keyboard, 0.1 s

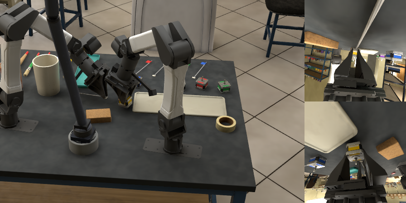R -65 1010 1472, -30 94 16, -46 0 -89, 42. L -153 1019 1507, 70 62 -35, 45 0 89, 13. Camera 1050, 2 57 82, 100 -3 0

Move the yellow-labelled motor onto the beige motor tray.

R> a1 f5 s1 x10 L> x3
